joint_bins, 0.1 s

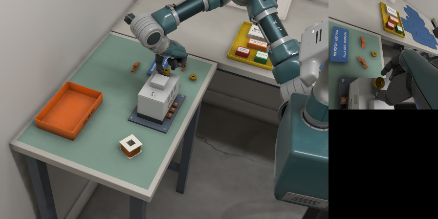R joints 132 42 -132 101 112 -112 171, 452 -276 126, 1 0 -100, -61 -79 0, 18, tips 15 23 125, 15 70 125, 6 43 74, -10 41 66, -22 39 59. Torso joints 528. Base. Camera 294 740 977, 11 -70 -71, -97 -22 7

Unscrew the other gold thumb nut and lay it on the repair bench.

134 121 115 126 137 135 128 48 128 128 128 128 128 128 128 128 128 128 128 128 128 128 128 128 128 128 128
